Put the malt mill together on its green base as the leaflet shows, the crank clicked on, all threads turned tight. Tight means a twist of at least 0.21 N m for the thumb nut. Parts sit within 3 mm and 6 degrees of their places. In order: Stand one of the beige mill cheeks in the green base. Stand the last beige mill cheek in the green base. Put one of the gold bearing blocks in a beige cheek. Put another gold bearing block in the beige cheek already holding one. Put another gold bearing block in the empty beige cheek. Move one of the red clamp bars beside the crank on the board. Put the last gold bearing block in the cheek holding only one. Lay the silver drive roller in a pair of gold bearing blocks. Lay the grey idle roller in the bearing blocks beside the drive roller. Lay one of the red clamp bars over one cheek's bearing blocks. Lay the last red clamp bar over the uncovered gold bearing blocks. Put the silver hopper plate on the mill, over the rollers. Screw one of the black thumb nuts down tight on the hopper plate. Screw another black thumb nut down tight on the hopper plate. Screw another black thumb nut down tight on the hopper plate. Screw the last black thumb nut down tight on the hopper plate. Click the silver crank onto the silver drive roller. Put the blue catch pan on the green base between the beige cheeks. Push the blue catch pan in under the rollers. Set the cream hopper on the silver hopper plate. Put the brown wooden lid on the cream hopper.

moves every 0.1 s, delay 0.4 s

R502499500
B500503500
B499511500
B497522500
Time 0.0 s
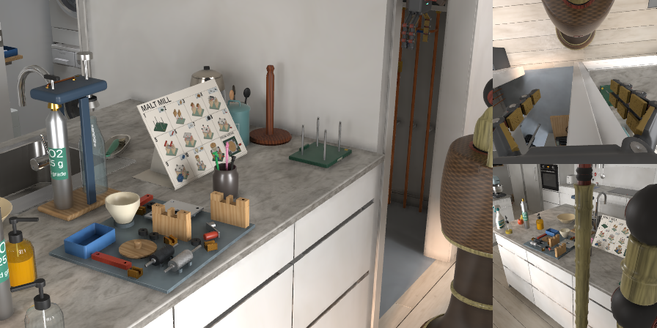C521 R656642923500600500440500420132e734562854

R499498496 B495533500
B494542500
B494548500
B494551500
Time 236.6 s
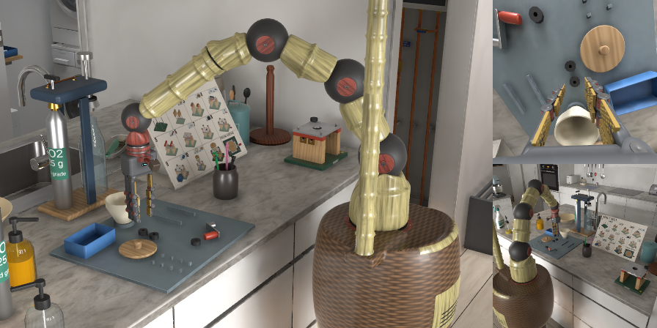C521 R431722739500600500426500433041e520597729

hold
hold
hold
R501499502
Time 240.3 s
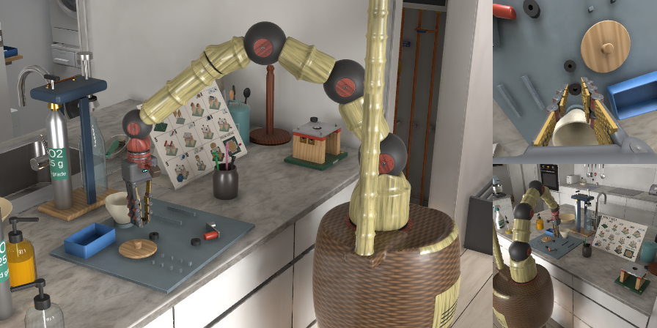C521 R430725740499600500426500433026e519598729

R527477526499493500500
R534472532499490500500
R539468538500488500500
R542467541501485499500
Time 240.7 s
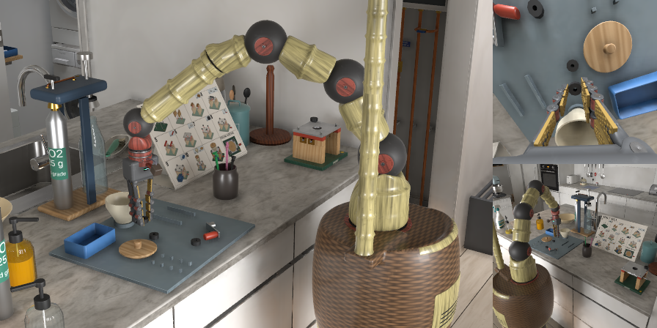C521 R432724742499600501427500432026e520597730

R543466541501483499500
R543466541501482499500
R543466542501481499500
R543466542500480499500
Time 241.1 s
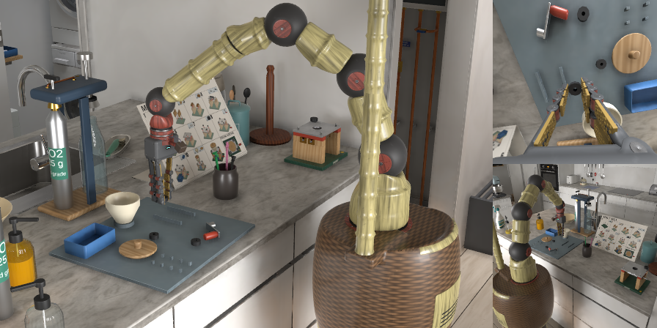C521 R444714754498600499436498423026e532588735

R543466543500479499500
R543467543501478499500
R544473544501476499500
R546480546501474499500
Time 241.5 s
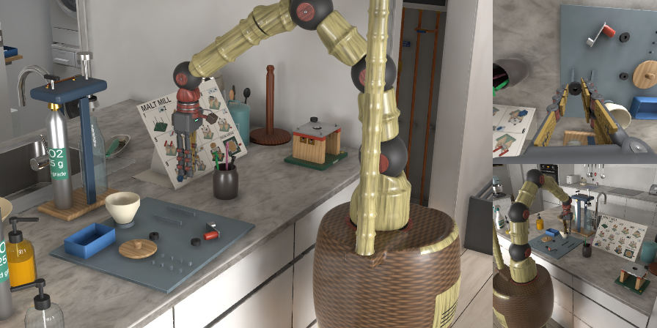C521 R462700772498600500459499409026e548578739

R549490547501473499500
R549496548501472499500
R549500549501472499500
R549501549501472499500
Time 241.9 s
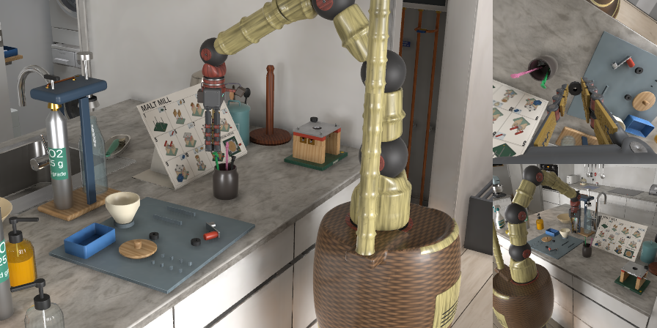C521 R482687792498600499495499400026e562572741

R549503548501472499500
R549504548501472499500
R549506548501473499500
R549508548501474500500
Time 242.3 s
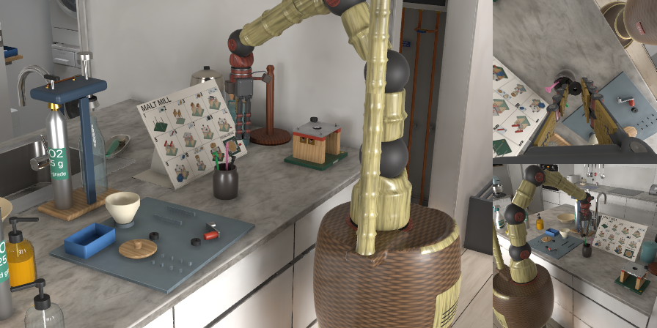C521 R502685813499600499535499406026e569571746

R549509547501475500500
R549510547502475499500
R548509547502476499500
R547509547501478499500
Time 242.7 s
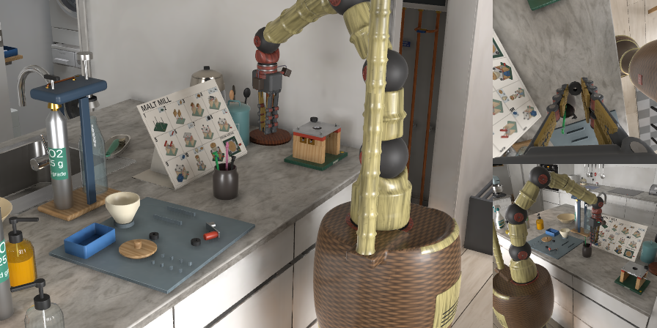C521 R520687831500600499565499424026e574572754

R547509546501480499500
R545509544501482499500
R541507539501485500500
R535506534502488500500
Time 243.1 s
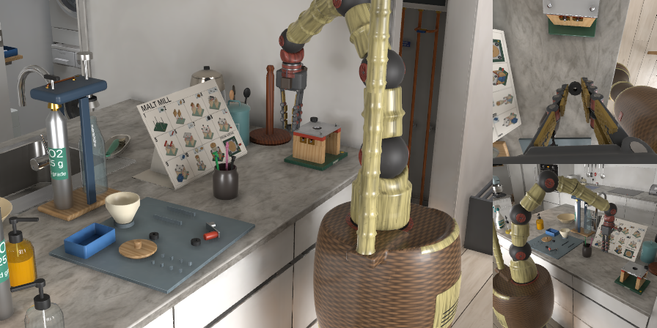C521 R543692854500600499590500456026e577576765

R529507527502491499500
R522508521501494499500
R514508514501496499500
R508508508
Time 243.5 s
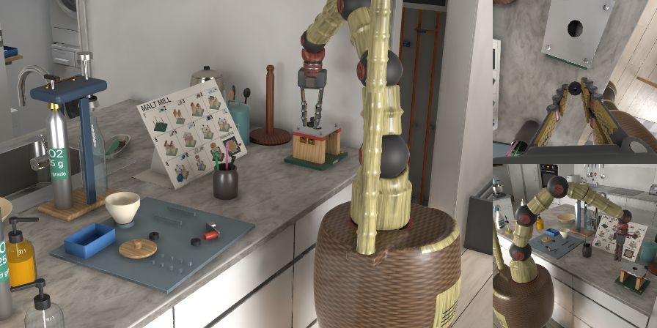C521 R561696872500600499598500479026e582582778

hold
R501500499
hold
hold
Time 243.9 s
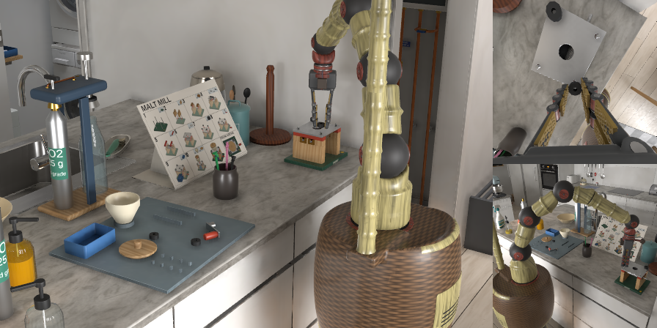C521 R569700880501600500599499487026e585587786

hold
hold
R500498498
R500498497
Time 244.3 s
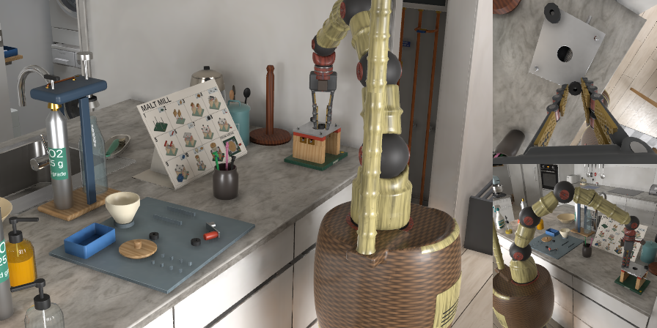C521 R570701881501600500599499487026e585587787

hold
hold
R500498498
hold
R500499498
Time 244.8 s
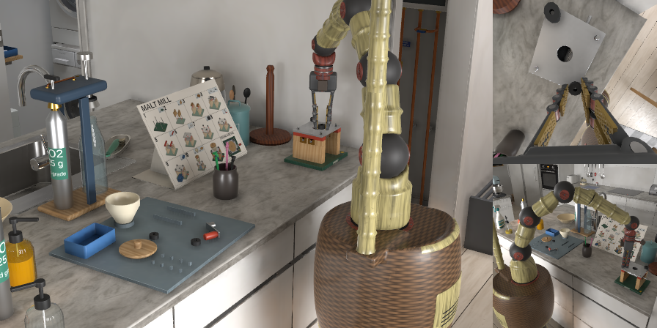C521 R570701881501600500599499487026e585587787

R499501498
R499502498
R499503498
R500503498
R500503498
R500503499
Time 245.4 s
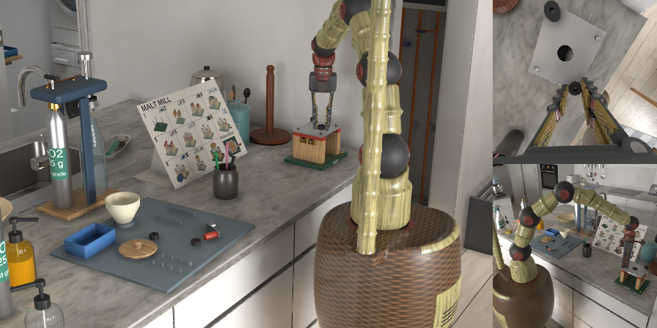C521 R570702880501600500599499487026e585587787

R500503499
R500502498
hold
hold
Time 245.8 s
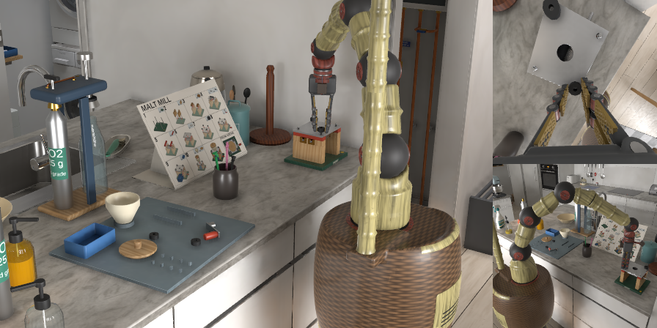C521 R569704880501600500599499487026e585588787

R501500499500524500500
R501500499500548500500
R501499499500559500500
R501499499500560500500
R501499498500560500500
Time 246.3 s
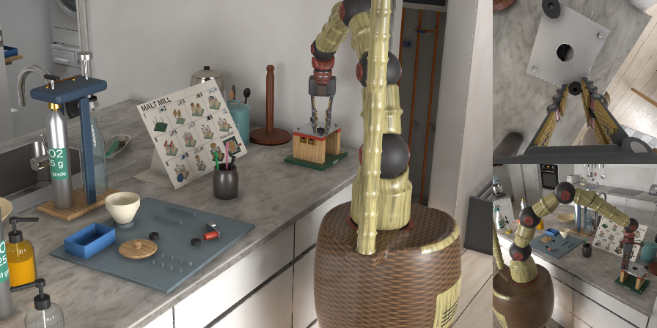C521 R569705880501600500599499487026e585589788

R501499498500560500500
R502499498500560500500
R502499498500560499500
R501499497500559499500
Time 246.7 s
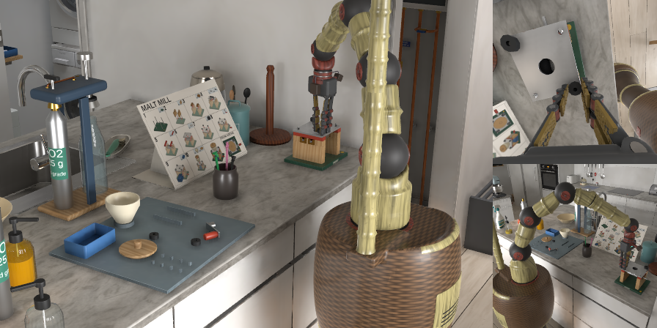C521 R569705880500600500570500428026e585589788

R501499497500559499500
R501499497500560500500
R501499497500560499500
R501499497500560499500
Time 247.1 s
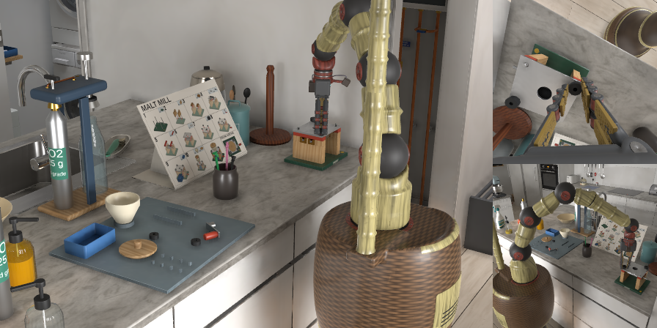C521 R569705881500600500489500401026e585589788

R500499497500560499500
R500499497500559499500
R500499497500559499500
R500499497500560499500
